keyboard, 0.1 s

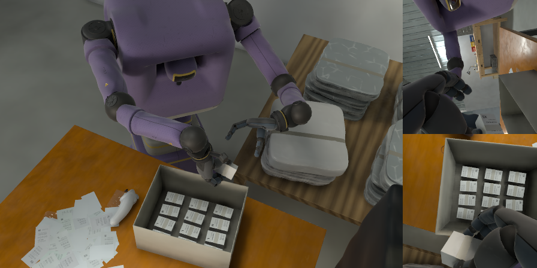R 102 1011 741, 70 54 48, -38 84 -38, 32, tips 17 16 105, 26 64 106, 7 64 106. L 163 991 821, -51 46 -72, 86 29 -42, 83, tips 17 11 104, 26 -92 107, 7 -92 107. Camera 1244, 3 75 66, 100 -3 0

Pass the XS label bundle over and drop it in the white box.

R> d2 r2 s8 k4 q1 x15 L> d1 w1
